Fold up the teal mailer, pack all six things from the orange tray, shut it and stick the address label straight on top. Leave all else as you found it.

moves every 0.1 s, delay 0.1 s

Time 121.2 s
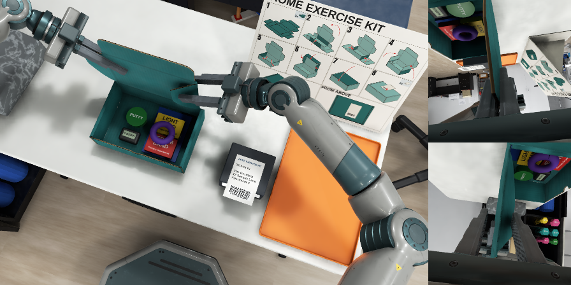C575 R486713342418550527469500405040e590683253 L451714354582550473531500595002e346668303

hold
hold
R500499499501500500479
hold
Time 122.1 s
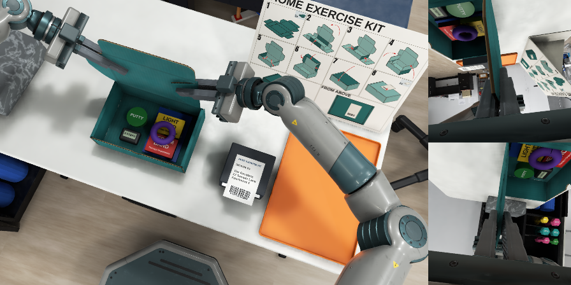C575 R484713342417550527469500405009e589683254 L452714353582550473531500595002e346668303

hold
hold
R501499500500501500495
hold
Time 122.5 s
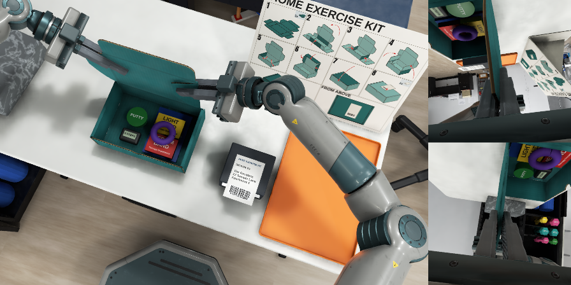C575 R484713342417550526470500405009e589683254 L452714353582550473531500595002e346668303

hold
hold
L500499498500501500537
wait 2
L501498499
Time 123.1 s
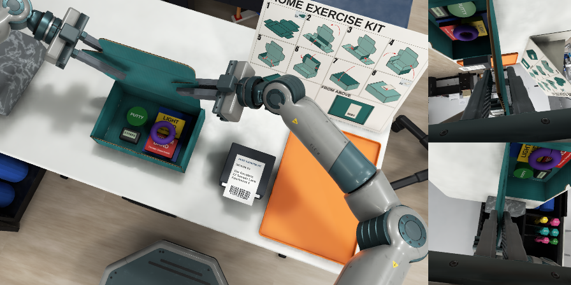C575 R484713342417550526469500405009e589683254 L452714353582550472532500595039e347668303

L490500503500500500515
L470502510
L450504516e492499494
L439505520e493498495
